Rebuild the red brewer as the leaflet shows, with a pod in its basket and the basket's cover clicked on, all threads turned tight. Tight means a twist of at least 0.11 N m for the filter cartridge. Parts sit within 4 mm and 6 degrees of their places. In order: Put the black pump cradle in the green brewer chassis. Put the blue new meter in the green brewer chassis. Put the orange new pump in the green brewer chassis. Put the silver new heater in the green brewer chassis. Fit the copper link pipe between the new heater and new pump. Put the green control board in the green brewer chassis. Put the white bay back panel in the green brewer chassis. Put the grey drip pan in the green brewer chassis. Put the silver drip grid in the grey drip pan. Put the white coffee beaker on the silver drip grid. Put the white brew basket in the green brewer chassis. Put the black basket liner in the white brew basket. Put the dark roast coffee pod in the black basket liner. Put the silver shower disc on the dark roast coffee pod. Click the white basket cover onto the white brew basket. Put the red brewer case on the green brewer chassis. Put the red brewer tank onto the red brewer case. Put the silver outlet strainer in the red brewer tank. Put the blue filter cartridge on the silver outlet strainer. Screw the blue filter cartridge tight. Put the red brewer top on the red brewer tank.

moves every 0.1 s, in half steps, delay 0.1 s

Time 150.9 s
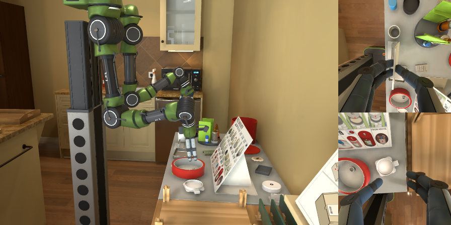C514 R524624543514599497492498400051t500465645i512533646m488534647e438584562 L528603700491600502598509483000t500508644i512493646m488494647e440584675

L595410542500512500500
L604428544500514500500
L612450545500514500500
L617472548500514500500
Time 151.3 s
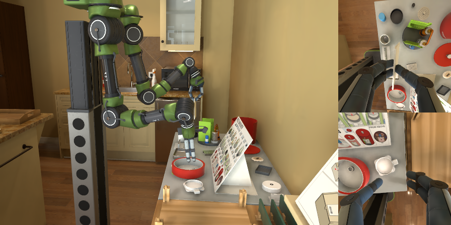C514 R523624543513599497491498400051t500465645i512533646m488534647e437584563 L545589706491600502596510475000t500508644i512493646m488494647e464581684

L619486549501514498500
L613494546499514497500
R498500499 L603500541499512497500
L578512533501510498500
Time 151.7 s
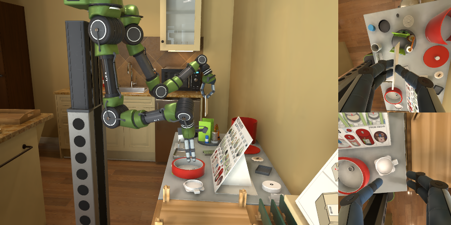C514 R523624543513599497491498400051t500465645i512533646m488534647e437584563 L567587715490599503594510467000t500508644i512493646m488494647e486572693

L552530522
L526540511501504498500
L509542505
L500530500
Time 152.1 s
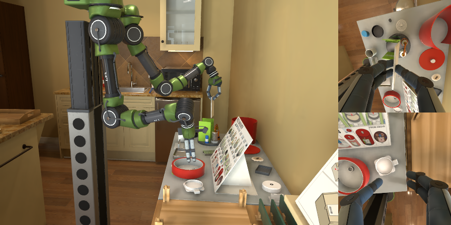C514 R523624543513599497491498400051t500465645i512533646m488534647e437584563 L574592718490599503593510464000t500508644i512493646m488494647e489570694

hold
L496506498501500498500
hold
hold
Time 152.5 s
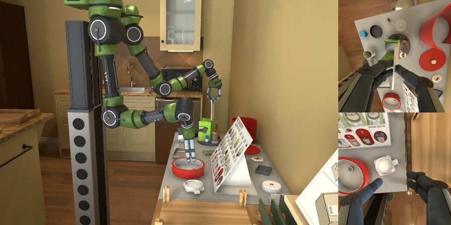C514 R523624543513599497491498400051t500465645i512533646m488534647e437584563 L574595718491600503593509464000t500508644i512493646m488494647e488571694

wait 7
L496500500501502503500
L496502500502504505500
L496506500502504505500
L496512500503504504500t500486494m500514494
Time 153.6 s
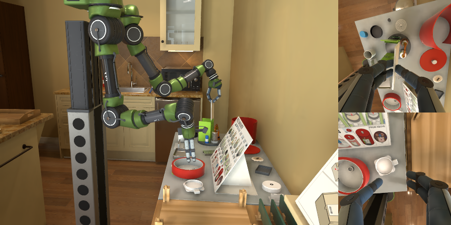C514 R523624543513599497491498400051t500465645i512533646m488534647e437584563 L574595718490599504592511463000t500508644i512493646m488494647e489571694

L496520500
L496528498
L496542498
L498556499
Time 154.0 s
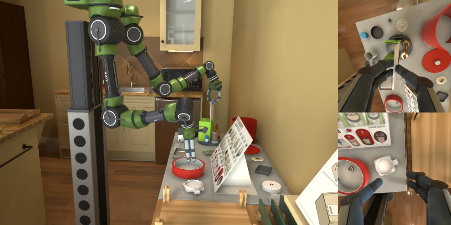C514 R523624543513599497491498400051t500465645i512533646m488534647e437584563 L574598718488599505591513462000t500508645i512493646m488494647e488571693

L498570499
L498578499
L498582499
L498582499
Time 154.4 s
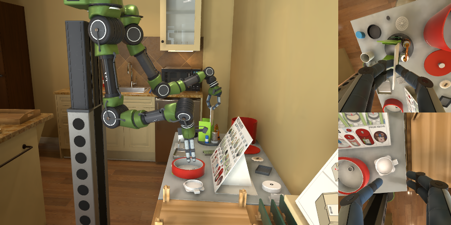C514 R523624543513599497491498400051t500465645i512533646m488534647e437584563 L574609718488599505591513462000t500508645i512493646m488494647e486572692

L497582501
L496582500
L496576500
L496566500
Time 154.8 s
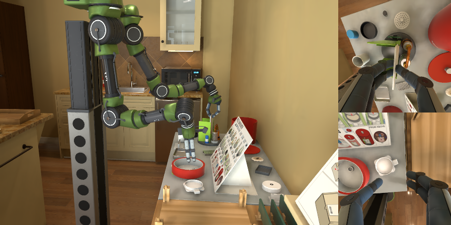C514 R523624543513599497491498400051t500465645i512533646m488534647e437584563 L574625718488599505591513462000t500508645i512493646m488494647e483574691

L498548499
L498530499
L498514499
hold
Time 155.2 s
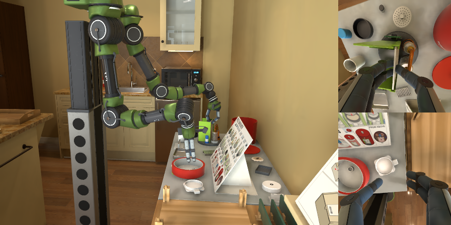C514 R523624543513599497491498400051t500465645i512533646m488534647e437584563 L574633718488599505591513462000t500508645i512493646m488494647e483574691

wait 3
L498500499t500493497i500506497m500507497
L497496501t500501500i500501500m500501500
Lt500502500i500499500m500499500
L497494501t500502500i500497500m500497500
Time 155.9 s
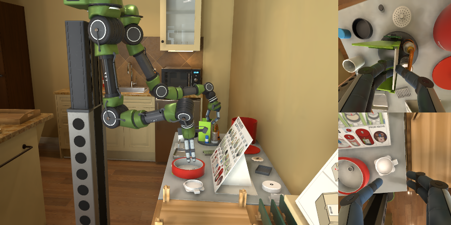C514 R523624543513599497491498400051t500465645i512533646m488534647e437584563 L574633718489599505591513462000t500510645i512492647m488493647e483574691

L498486499t500503500i500496500m500496500
L498472499t500506500i500493500m500491500
L498446499t500505500m500493500
L495420502
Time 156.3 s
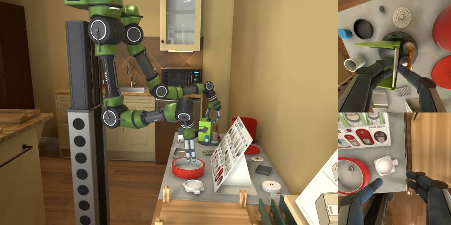C514 R523624543513599497491498400051t500465645i512533646m488534647e437584563 L574629718489599505591512462012t500515645i512486646m488486647e483574691

R496500498 L486396511
L470382523501500498500
L451382538504500497500
L437388549504498497500
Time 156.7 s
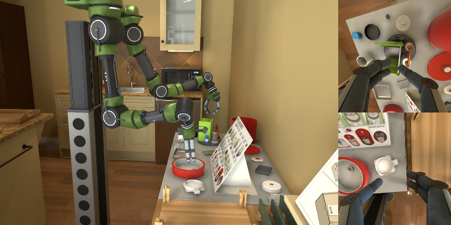C514 R523624543513599497491498400051t500465645i512533646m488534647e437584563 L570611722490599506592511462015t500516645i512485646m488484647e482574692

L423400559504498496500
L415414567504498496500
L406436576504500496500
L400456582505500494500
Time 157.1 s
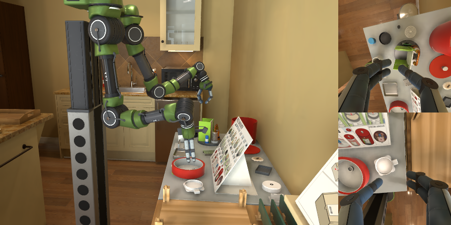C514 R523624543513599497491498400051t500465645i512533646m488534647e437584563 L559598731493599508592510463015t500516645i512485646m488484647e478575694

L397478584505500494500
L394490585505498494500
L394496585505498494500
L393498587505498494500
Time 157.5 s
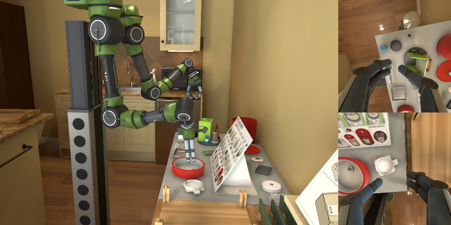C514 R523624543513599497491498400051t500465645i512533646m488534647e437584563 L543594745497599511593507463015t500516645i512485646m488484647e470578697

L393500587508498493500
L394500585508498493500
L392498584508498493500
L392498584507498495500
